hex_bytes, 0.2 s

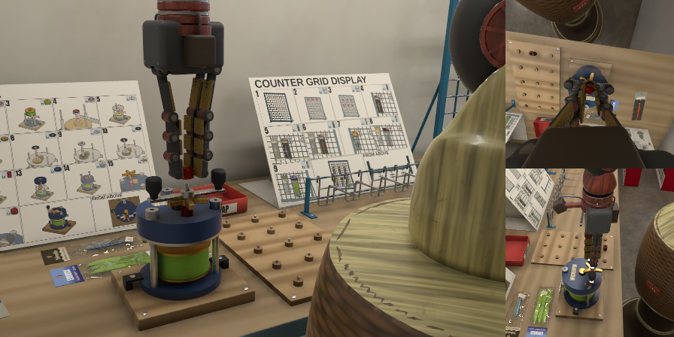R -84 179 649, 0 100 0, -78 0 -62, 17. Camera 385, 1 28 96, 100 -2 0

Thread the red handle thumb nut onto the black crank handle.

7FD800881800800800EC0
